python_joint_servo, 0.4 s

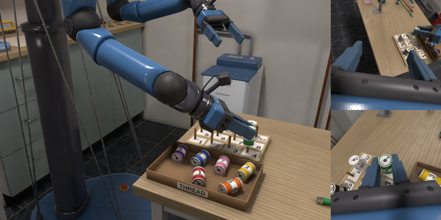R joints 33 -3 78 60 -40 104, 538 -363 876, 86 11 -50, 13 -99 0, 27. L joints -21 -3 109 30 -56 147, 510 -44 1037, 54 -65 -54, -75 -66 3, 94. Torso joints 806. Base. Camera 398 -1051 1226, -9 91 -40, 100 9 0
right.servo_j([0.572, -0.047, 1.359, 1.052, -0.695, 1.809])
right.gripper.move(0.027)
left.servo_j([-0.359, -0.060, 1.911, 0.521, -0.981, 2.571])
left.gripper.move(0.094)
torso.move(0.806)
base.move(0.000, 0.000, 0.000)

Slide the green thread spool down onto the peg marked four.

right.servo_j([0.572, -0.021, 1.258, 1.135, -0.660, 1.702])
right.gripper.move(0.000)
